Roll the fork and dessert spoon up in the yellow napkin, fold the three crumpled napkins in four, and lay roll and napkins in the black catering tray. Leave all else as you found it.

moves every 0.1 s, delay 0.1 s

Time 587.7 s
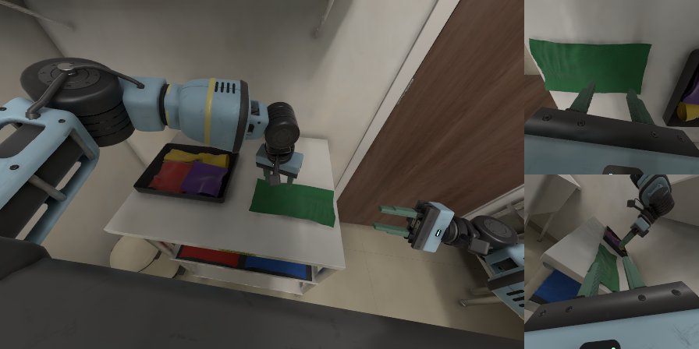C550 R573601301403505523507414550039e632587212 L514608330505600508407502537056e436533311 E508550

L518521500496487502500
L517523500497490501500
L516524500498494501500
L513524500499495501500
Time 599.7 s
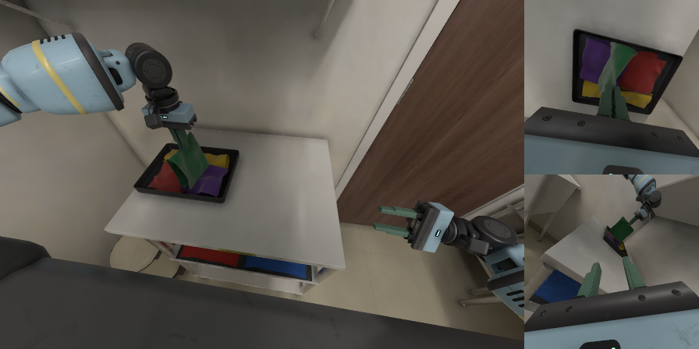C550 R573602301403505523507414550039e632587211 L442588349499600500401499515003e388530295 E508550

hold
hold
hold
hold
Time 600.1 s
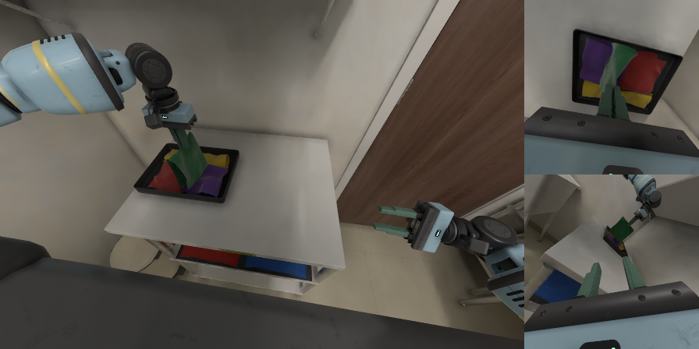C550 R573602301403505523507414550039e632587211 L442588349499600500401499515003e388530295 E508550

hold
hold
hold
hold
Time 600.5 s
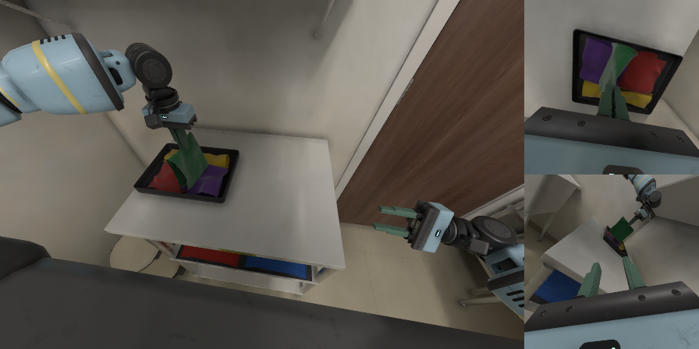C550 R573602301403505523507414550039e632587211 L442588349500600500401499515003e388530295 E508550

hold
hold
hold
hold
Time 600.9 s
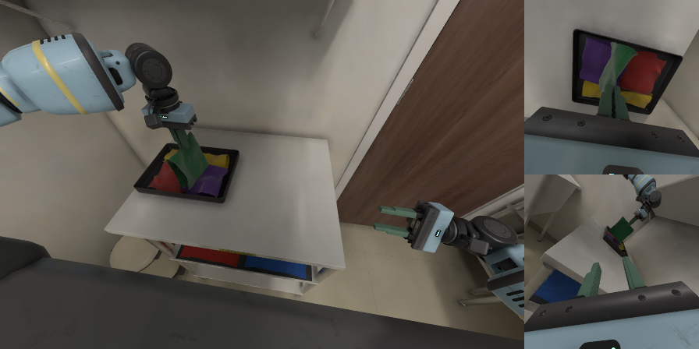C550 R573602301403505523507414550039e632587211 L442588349500600500401499515003e388530295 E508550

hold
hold
hold
L498501501
L495503503500500499500
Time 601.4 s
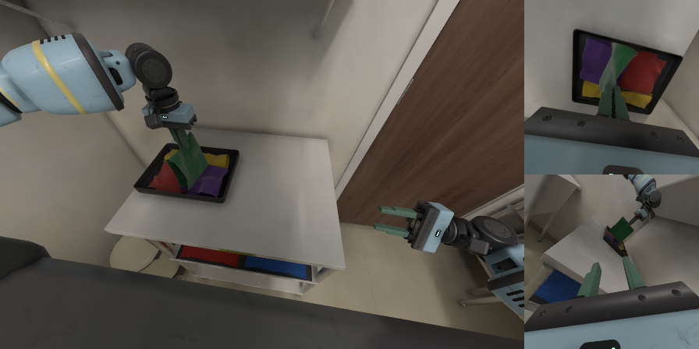C550 R573602301403505523507414550039e632587211 L442588349500600500401499515003e388530295 E508550

L492505504499499498500
L489506505499499498500
L487508505500500497500e493502495
L486510504500500496500
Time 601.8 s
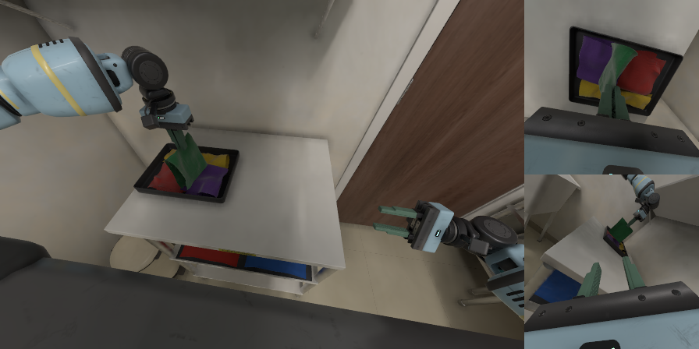C550 R573602301403505523507414550039e632587211 L439589351502600499401502515003e387531294 E508550

L485511503499500496500
L485512502499500495500
L486511502500500495500
L487512502500500495500
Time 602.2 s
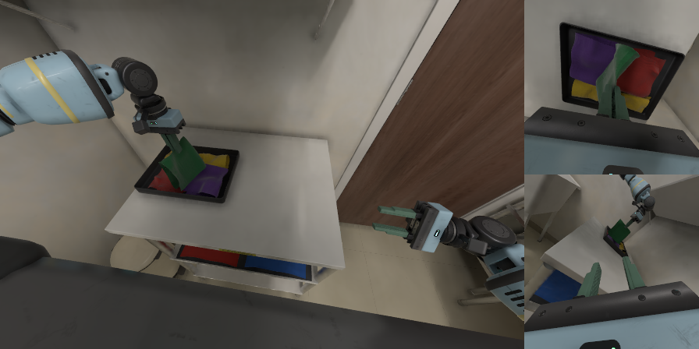C550 R573602301403505523507414550039e632587212 L433594352507600498401507515003e383534292 E508550

L487512502499500495500
L487512502499500494500
L486513502499500494500
L487512502499500494500
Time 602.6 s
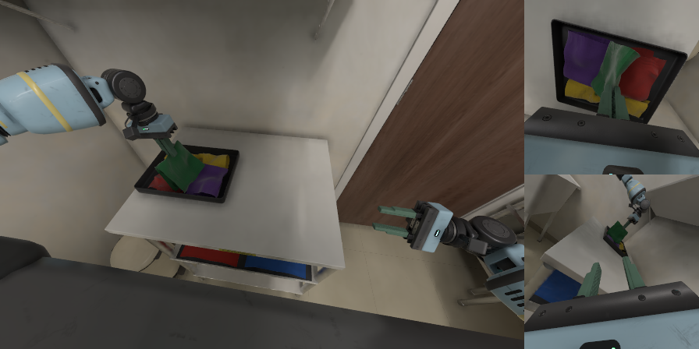C550 R573602301403505523507414550039e632587212 L427600353516599497402517515003e379538289 E508550

L487512503499500494500
L487512502499500494500
L486512502499500495500
L486512502500500495500
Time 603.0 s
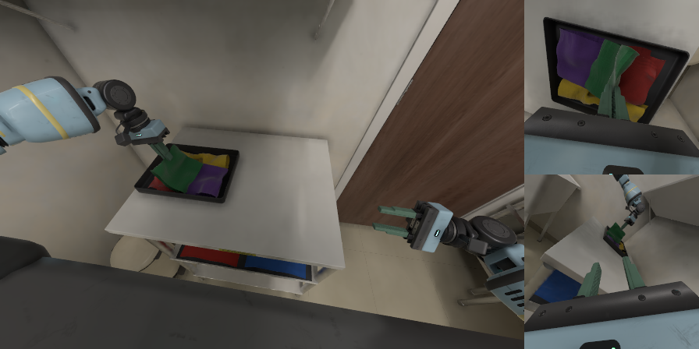C550 R573602301403505523507414550039e632587212 L421605354525597496404526515003e377542287 E508550

L487511502500500494500
L486511502499500494500
L486511502499500494500
L486511502499500494500
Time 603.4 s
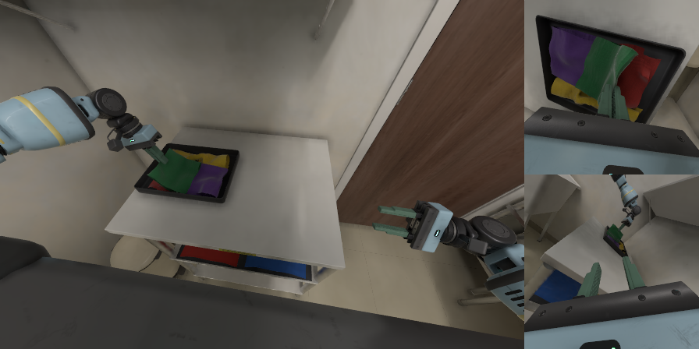C550 R573602301403505523507414550039e632587212 L415610355534594495407534514003e376545285 E508550

L486511502499500494500
L486511502499500494500
L486511502499500494500e503505503
L487510502499500494500
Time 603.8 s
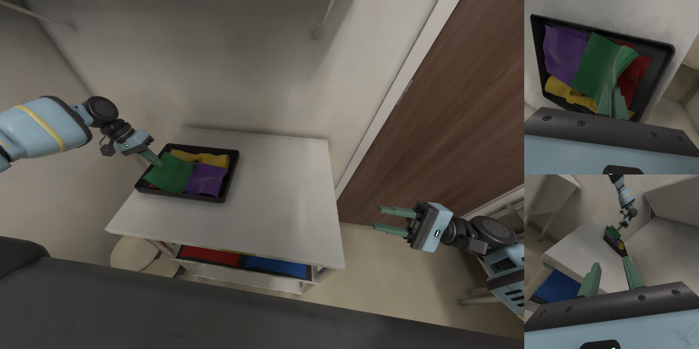C550 R573602301403505523507414550039e632587212 L409615356542590493411543514003e376549285 E508550

L488509502499500495500
L489509501499500496500
L492506501500500497500
L495504501500500498500
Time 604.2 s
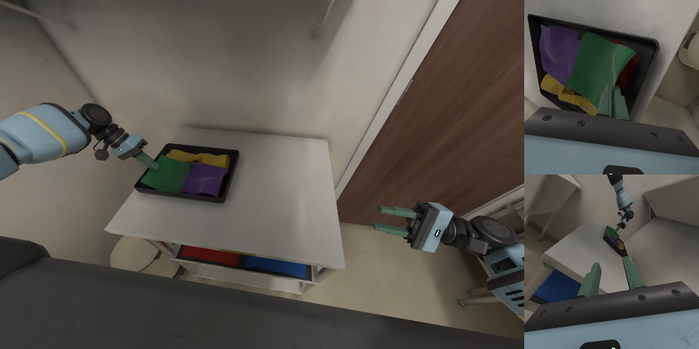C550 R573602301403505523507414550039e632587212 L403619357549587492414550513003e378552287 E508550

L497502501
hold
hold
hold
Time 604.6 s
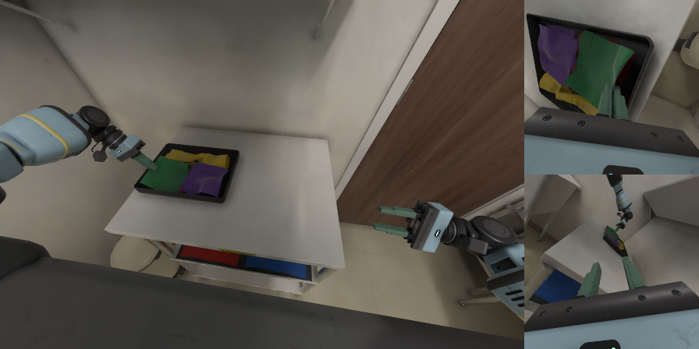C550 R573602301403505523507414550039e632587212 L402620357551586492415551513003e379553288 E508550

hold
L500500500500500499510
L500500500500500499506
hold
hold
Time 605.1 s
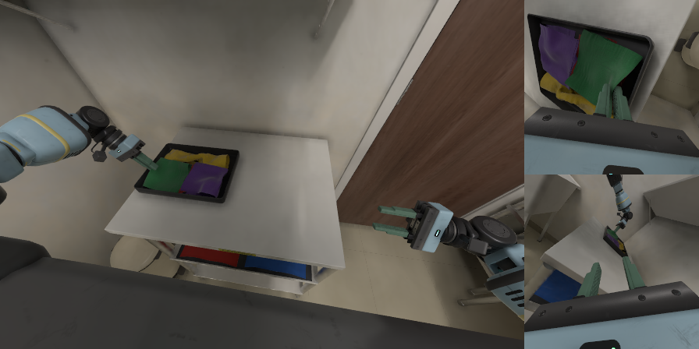C550 R573602301403505523507414550039e632587212 L402620357551585492416552513007e379553288 E508550

L500500500500500500509
hold
hold
hold
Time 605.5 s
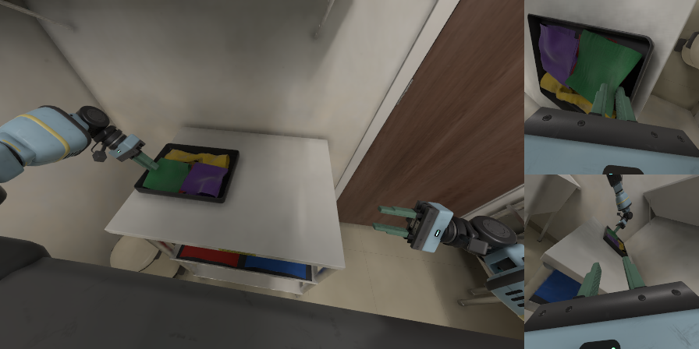C550 R573602301403505523507414550039e632587212 L402620357551585492416552513016e379553288 E508550

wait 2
L498497500
L495493500500500501500
L492488501
L490485502500500501509
L487481502
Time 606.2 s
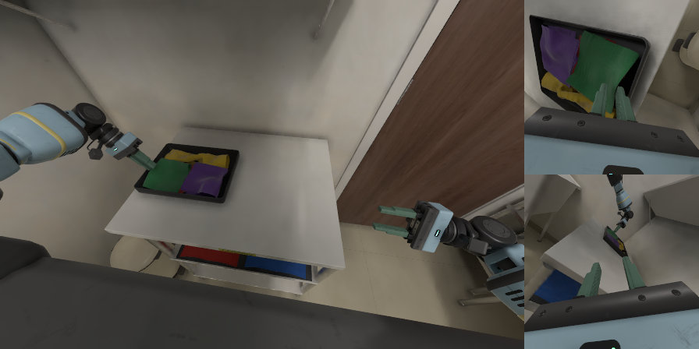C550 R573602301403505523507414550039e632587212 L400617357551586492415551513016e378552287 E508550

L486478502500500500513
L489477502
L493478501502499501505
L496477500504499503500
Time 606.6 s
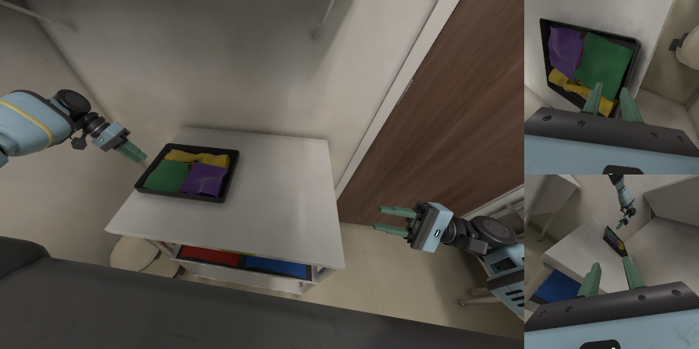C550 R573602301403505523507414550039e632587212 L394608358550586492415551513032e378549288 E508550

L497477497506498504506
L499478494507498504500e481485479
L499479491507498504505
L500479489507498504500
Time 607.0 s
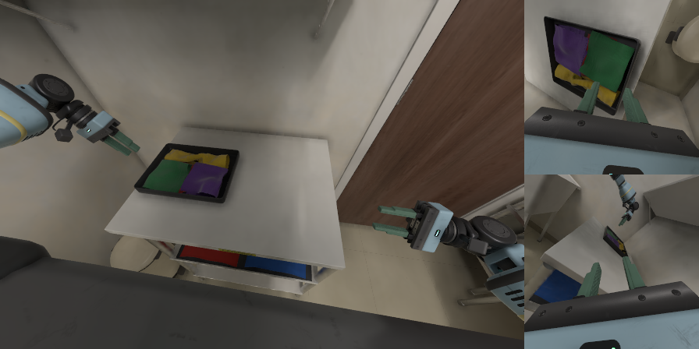C550 R573602301403505523507414550039e632587212 L393600358546589499412546515043e371543280 E508550

L501479487506499504506
L502478484506499504500
L503479482507498504504
L504481482506498504500
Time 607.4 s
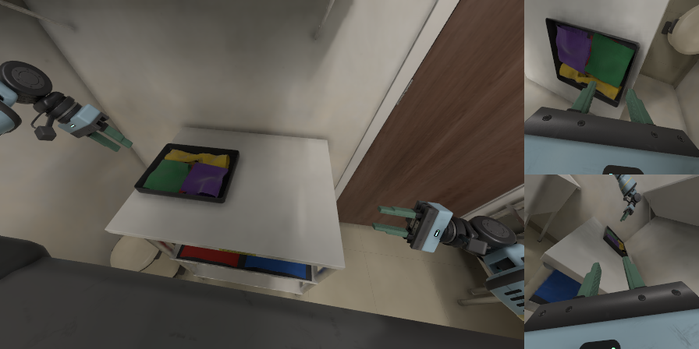C550 R573602301403505523507414550039e632587212 L394589352539591511409537517054e364540269 E508550

L505484484505499503500
L505488487504500502500
L503492491502500501500
L501496495501500501500
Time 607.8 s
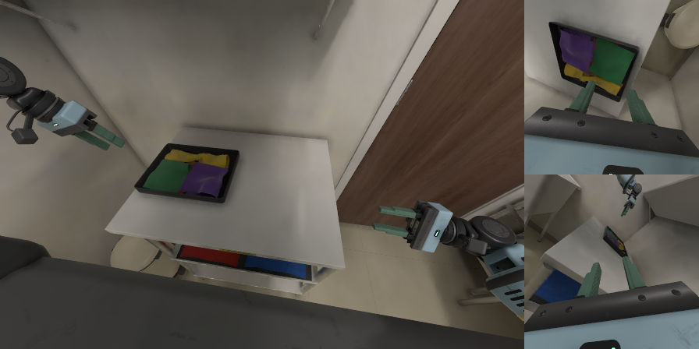C550 R573602301403505523507414550039e632587212 L395582345534592520407531518058e359540259 E508550

L501499498500500500503
hold
L500500501500500500500
hold
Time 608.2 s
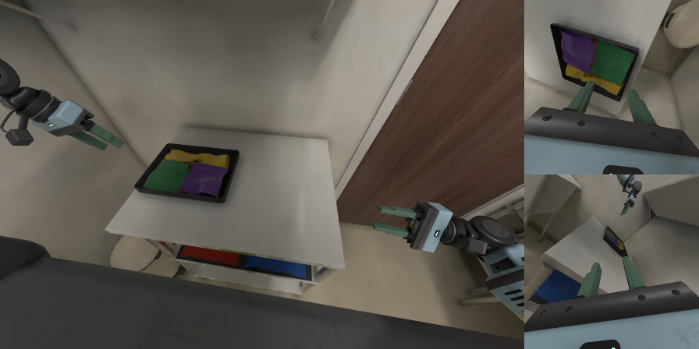C550 R573602301403505523507414550039e632587212 L396581343534592520406530518061e358540258 E508550

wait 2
E499493
E498473
E496442
E493409
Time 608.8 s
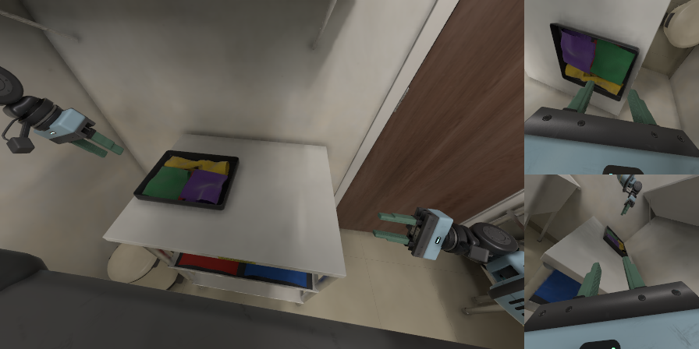C548 R572603301403505523507414550039e632588212 L395582343534592521406530518061e358541257 E508548

E491381
E489361
E488352
E488355
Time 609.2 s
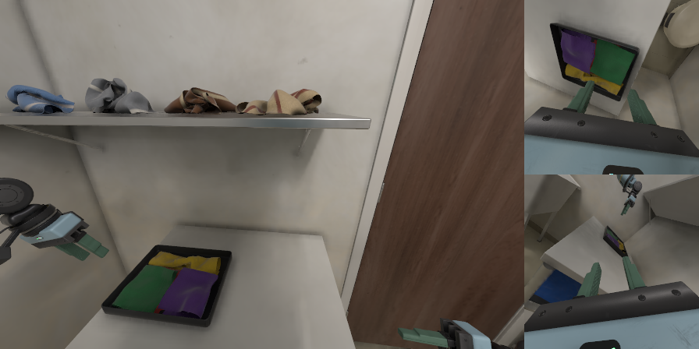C517 R570615300402505519505414550039e633600213 L391594335533592522406530514061e357553248 E506517

E490369
E492394
E494427
hold
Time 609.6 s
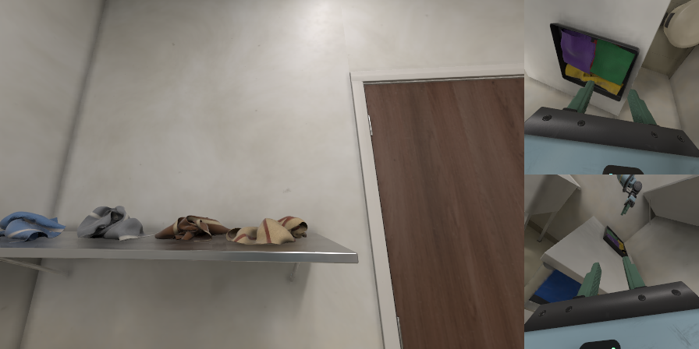C485 R566628306401505515503414550039e633613222 L387607334532592523405530510061e357565246 E503485

hold
hold
hold
hold
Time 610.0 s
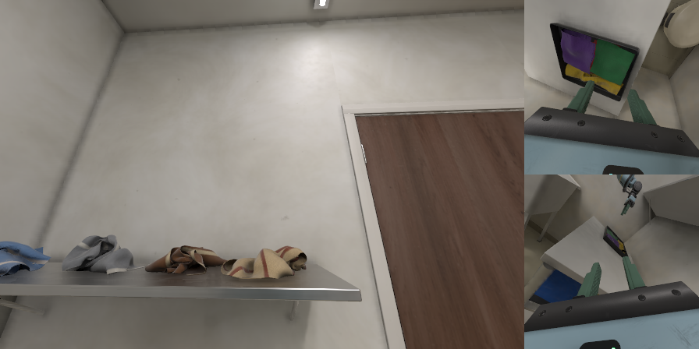C480 R566630308401505514503414550039e633615224 L386608334532592524405530510061e356567246 E503480

hold
hold
hold
hold
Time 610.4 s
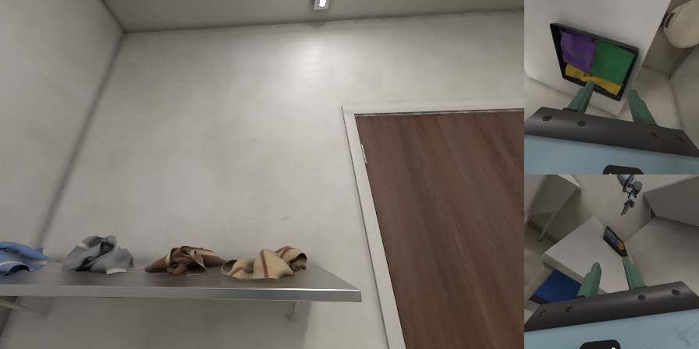C480 R566630308401505514503414550039e633615225 L386608334532592524405530510061e356567246 E503480

hold
hold
hold
hold
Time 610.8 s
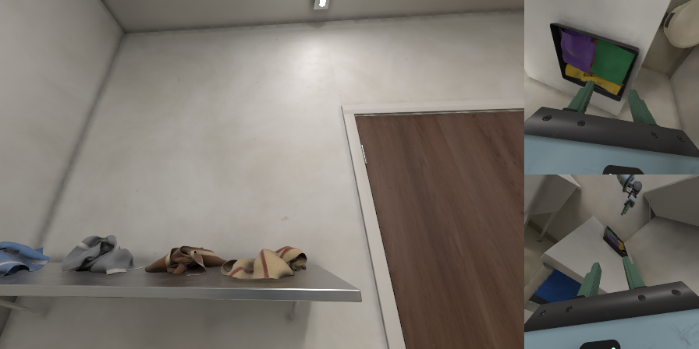C480 R566630308401505514503414550039e633615225 L386608334532592524405530510061e356567246 E503480

done
